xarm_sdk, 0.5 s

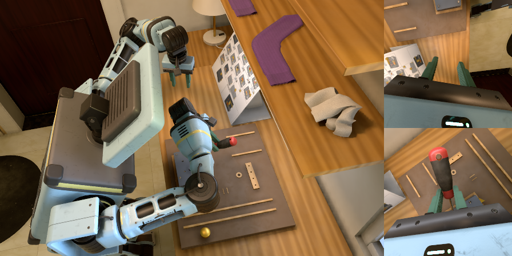R 488 60 175, 52 -21 -83, -36 -93 1, 26. L 394 281 307, 0 1 -100, -94 34 0, 48. Base. Camera 370 -632 1152, 3 63 -78, 99 -14 -7
right.set_servo_cartesian([488.0, 59.8, 175.0, 179.2, -34.0, -20.4])
right.set_gripper_position(202)
left.set_servo_cartesian([394.5, 280.6, 307.3, 180.0, 0.5, -109.9])
left.set_gripper_position(368)
base.move(0.0, 0.0, 0.0)

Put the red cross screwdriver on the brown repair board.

right.set_servo_cartesian([510.5, 93.6, 152.5, 180.1, -11.0, -60.8])
right.set_gripper_position(110)
left.set_servo_cartesian([394.6, 280.4, 307.3, 179.9, 0.6, -109.9])
